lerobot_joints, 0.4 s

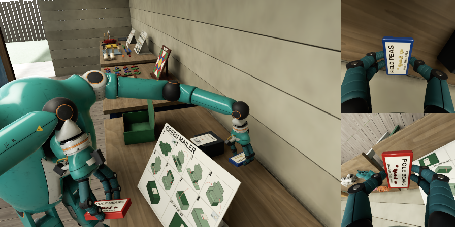R joints 89 59 -51 120 77 -100 -38, 468 -140 1067, 41 0 -91, -38 91 -17, 49, tips 0 -33 145, 12 33 146, -12 33 146. L joints 74 59 -60 46 77 -81 -23, 595 492 862, 5 14 -99, -90 44 1, 49, tips 0 32 145, 12 -35 146, -12 -34 147. Torso joints 471. Base. Camera 841 -418 1500, -50 76 -42, 84 54 -3
{"right_j1.pos": 88.9, "right_j2.pos": 58.8, "right_j3.pos": -51.3, "right_j4.pos": 120.1, "right_j5.pos": 76.8, "right_j6.pos": -99.7, "right_j7.pos": -37.5, "right_grip.pos": 39, "right_thumb_x.pos": 0.0, "right_thumb_y.pos": -33.1, "right_thumb_z.pos": 144.9, "right_index_x.pos": 11.5, "right_index_y.pos": 33.5, "right_index_z.pos": 146.2, "right_middle_x.pos": -11.5, "right_middle_y.pos": 33.3, "right_middle_z.pos": 146.3, "left_j1.pos": 74.0, "left_j2.pos": 58.7, "left_j3.pos": -60.4, "left_j4.pos": 46.2, "left_j5.pos": 77.0, "left_j6.pos": -80.6, "left_j7.pos": -23.2, "left_grip.pos": 39, "left_thumb_x.pos": 0.0, "left_thumb_y.pos": 32.0, "left_thumb_z.pos": 145.1, "left_index_x.pos": 11.5, "left_index_y.pos": -34.6, "left_index_z.pos": 146.1, "left_middle_x.pos": -11.5, "left_middle_y.pos": -34.1, "left_middle_z.pos": 146.5, "t1.pos": 471.5, "forward.pos": 0.0, "left.pos": 0.0, "turn_left.pos": 0.0}

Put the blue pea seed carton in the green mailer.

{"right_j1.pos": 89.0, "right_j2.pos": 58.9, "right_j3.pos": -51.3, "right_j4.pos": 120.1, "right_j5.pos": 76.9, "right_j6.pos": -99.8, "right_j7.pos": -37.5, "right_grip.pos": 27, "right_thumb_x.pos": 0.0, "right_thumb_y.pos": -14.2, "right_thumb_z.pos": 140.3, "right_index_x.pos": 11.5, "right_index_y.pos": 18.6, "right_index_z.pos": 142.4, "right_middle_x.pos": -11.5, "right_middle_y.pos": 18.3, "right_middle_z.pos": 143.3, "left_j1.pos": 77.9, "left_j2.pos": 68.0, "left_j3.pos": -57.7, "left_j4.pos": 65.5, "left_j5.pos": 79.2, "left_j6.pos": -90.5, "left_j7.pos": -14.8, "left_grip.pos": 28, "left_thumb_x.pos": 0.0, "left_thumb_y.pos": 12.8, "left_thumb_z.pos": 140.0, "left_index_x.pos": 11.5, "left_index_y.pos": -18.4, "left_index_z.pos": 143.2, "left_middle_x.pos": -11.5, "left_middle_y.pos": -16.5, "left_middle_z.pos": 142.7, "t1.pos": 471.2, "forward.pos": 0.0, "left.pos": -0.2, "turn_left.pos": 0.0}
